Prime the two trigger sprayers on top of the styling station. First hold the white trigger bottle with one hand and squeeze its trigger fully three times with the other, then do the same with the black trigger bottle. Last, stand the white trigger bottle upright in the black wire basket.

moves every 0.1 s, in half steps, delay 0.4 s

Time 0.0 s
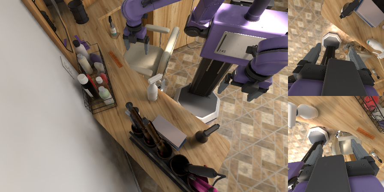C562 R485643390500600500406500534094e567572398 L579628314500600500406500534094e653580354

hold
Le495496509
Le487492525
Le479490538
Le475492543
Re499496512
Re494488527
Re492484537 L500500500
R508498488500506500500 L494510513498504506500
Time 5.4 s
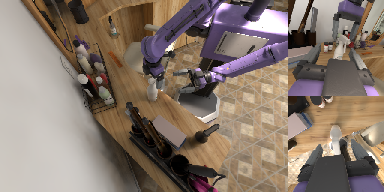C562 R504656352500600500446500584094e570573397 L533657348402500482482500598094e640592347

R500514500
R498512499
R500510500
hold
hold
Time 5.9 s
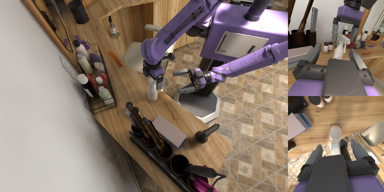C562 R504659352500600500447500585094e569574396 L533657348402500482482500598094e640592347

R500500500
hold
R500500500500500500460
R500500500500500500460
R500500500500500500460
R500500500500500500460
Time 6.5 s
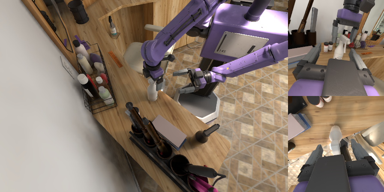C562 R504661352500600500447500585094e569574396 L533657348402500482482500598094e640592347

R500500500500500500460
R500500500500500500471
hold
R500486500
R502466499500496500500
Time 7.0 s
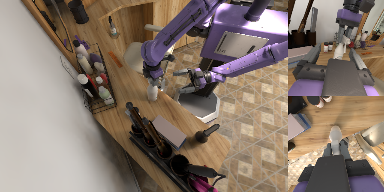C562 R504661352500600500447500585029e568574396 L533657348402500482482500598094e640592347

R508456494500480500500
R516466488498458499500
R521478483498440499500
R522488479500432500500
R522492479500430500500
R522496479500430500500e492494512
R524494480498430499500
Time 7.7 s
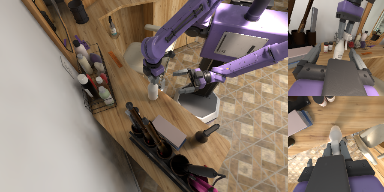C562 R506655351500600500435500576029e568572399 L533657348402500482482500598094e640592347

R524494480498428499500
R524494480500430500500
R522496481500432500500
R519496485500442500500
R516496488498456499500
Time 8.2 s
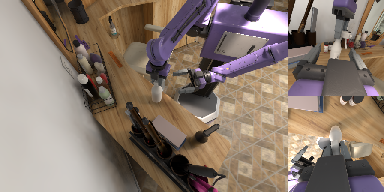C562 R511654346500600500405500531029e566570403 L533657348402500482482500598094e640592347

R510496493500472500500
hold
R502498499500496500500
R502498501
hold
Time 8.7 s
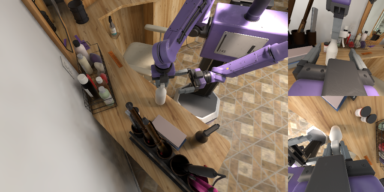C562 R515653342500600500401500486029e563569405 L532657348402500482482500598094e640592347

hold
hold
hold
hold
hold
L484500499e498516485
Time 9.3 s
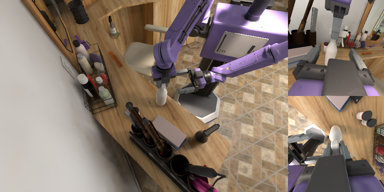C562 R515653342500600500401500483029e562569406 L533657348402500482482500598094e640592347

L466500496e496532472
L440502493e486554461
L424502491500498500500e480566459
L420502490e477572464
L429502488e479568471
L441500489e484560477
L451500490e487556480
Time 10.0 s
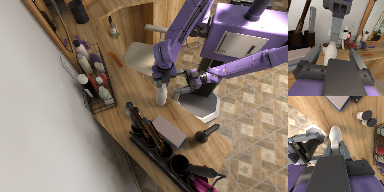C562 R515653342500600500401500483029e563569406 L523657347402500482482500598094e637600342

L459500490e491554481
L465500492e492548485
L479500494e497532489
Le500516494
hold
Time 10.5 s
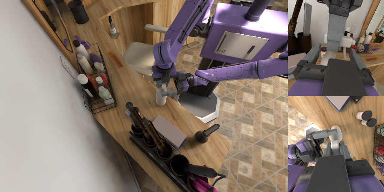C562 R515653342500600500401500483029e563570406 L510657344402500481481500598094e633614337

hold
R502496501
hold
L500500500500500500460
L500498500500500500460
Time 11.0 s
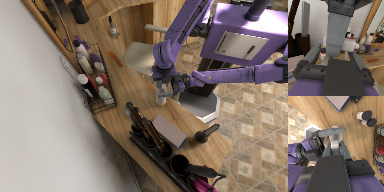C562 R515653342500600500401500483029e562570406 L507657343402500481481500598094e633618335

L500498500500500500469
hold
hold
hold
L499500502500500500535
hold
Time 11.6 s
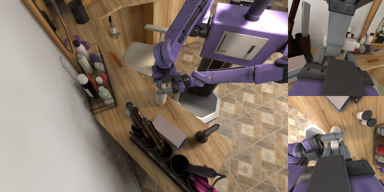C562 R515653342500600500401500483029e563569406 L507657343402500481481500598059e633618335

hold
L502500501
hold
hold
hold
L500498500500500500460
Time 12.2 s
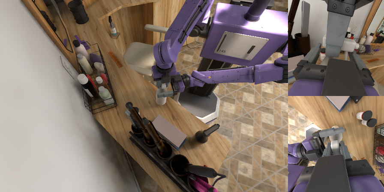C562 R515653342500600500401500483029e563569406 L507657344402500481481500598094e633618335

L500498500500500500460
L500498500500500500479
hold
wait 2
L501500502500500500536
hold
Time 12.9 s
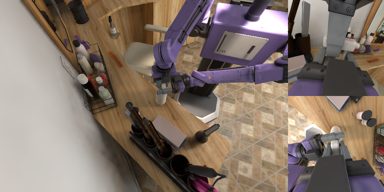C562 R515653342500600500401500483029e563569406 L507657343402500481481500598058e633618335

hold
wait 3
L500498500500500500460
L500498500500500500460
L501498498500500500478
R502498501
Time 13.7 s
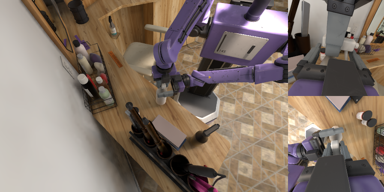C562 R515653342500600500401500483029e563569406 L507657344402500481481500598094e633618335

L501500502
L501500502500500500491
hold
hold
L500500500498500499536
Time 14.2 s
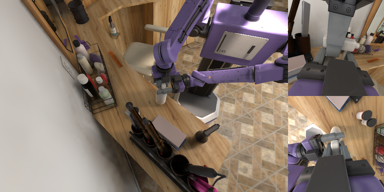C562 R515653342500600500401500483029e563569406 L507657343402500481481500598058e633618335

hold
hold
hold
L512498503
L527498506
L553498511
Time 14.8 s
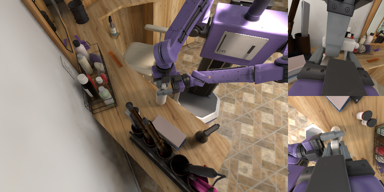C562 R515653342500600500401500483029e563569406 L507657343402500481481500598094e633618335

L577498516
L593500518
L597500517e558470473
R502502501 L587500516e552478477
R500514500 L567500513e542484483
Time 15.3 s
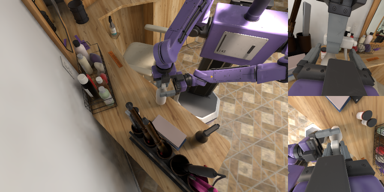C562 R515653342500600500401500483029e563569406 L513657345402500481481500598094e637614333

R500524500 L543500508e527486491
R500528500
R499526502
R499526502 L502500501
R501520502e503504488
